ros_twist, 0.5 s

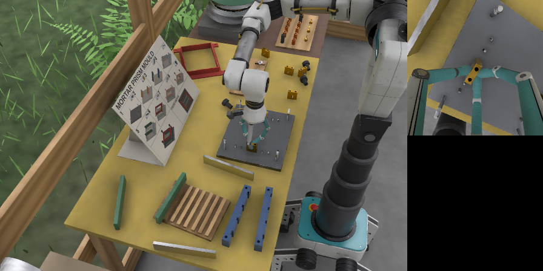R 376 74 53, 0 -1 -100, -3 -100 1, 6, tips 0 -13 199, 4 6 197, -4 6 197. Base. Camera 227 1022 1166, 22 -63 -74, -96 -28 -4

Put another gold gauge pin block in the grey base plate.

twist: {linear: {x: 0.001, y: -0.001, z: -0.002}, angular: {x: 0.00, y: 0.00, z: 0.00}}
gripper: {position: 0.009}
thumb: {thumb_x: 0.000, thumb_y: -0.045, thumb_z: 0.016}
index: {index_x: 0.033, index_y: 0.030, index_z: 0.019}
middle: {middle_x: -0.035, middle_y: 0.031, middle_z: 0.019}
cmd_vel: {linear: {x: 0.000, y: 0.000}, angular: {z: 0.000}}
